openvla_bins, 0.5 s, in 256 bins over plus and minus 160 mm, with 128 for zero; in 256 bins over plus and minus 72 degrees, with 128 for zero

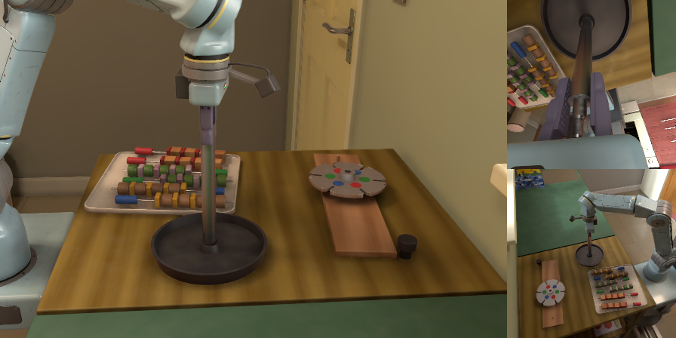R -68 -50 810, -3 91 42, -9 42 -91, 21. Base. Camera 510, 2 -91 -42

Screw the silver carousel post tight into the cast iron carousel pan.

122 127 130 127 196 159 0 128 128 128
